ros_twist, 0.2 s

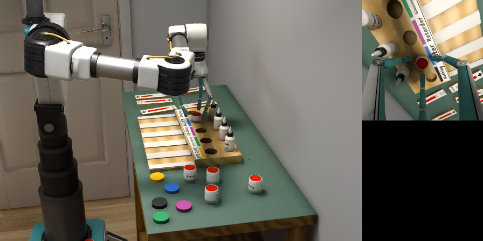R 522 51 76, 0 0 -100, -62 79 0, 60, tips 0 -39 200, 30 17 200, -30 18 200. Base. Camera 316 -1632 842, 8 90 -43, 100 -9 -1

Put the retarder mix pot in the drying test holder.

twist: {linear: {x: -0.004, y: 0.001, z: 0.022}, angular: {x: 0.00, y: 0.00, z: 0.00}}
gripper: {position: 0.063}
thumb: {thumb_x: 0.000, thumb_y: 0.023, thumb_z: 0.006}
index: {index_x: 0.000, index_y: 0.000, index_z: 0.000}
middle: {middle_x: 0.000, middle_y: 0.000, middle_z: 0.000}
cmd_vel: {linear: {x: 0.000, y: 0.000}, angular: {z: 0.00}}
